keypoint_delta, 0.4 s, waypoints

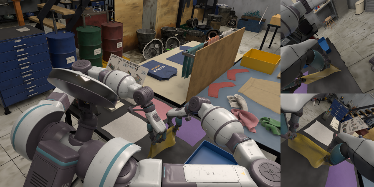R 233 810 914, 1 100 0, -74 0 67, 0, tips 22 47 153, 31 64 155, 6 60 153. L 118 791 787, 0 100 -1, -74 1 68, 0, tips 19 -48 154, 30 -61 154, 3 -60 154. Base. Camera 941, 3 53 85, 100 -5 0

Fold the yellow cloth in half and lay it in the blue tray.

R500472502501499499501499499t504535484i497474488m501492495 L501463500499500499499501499t507464484i498522489m503511494 B500500500
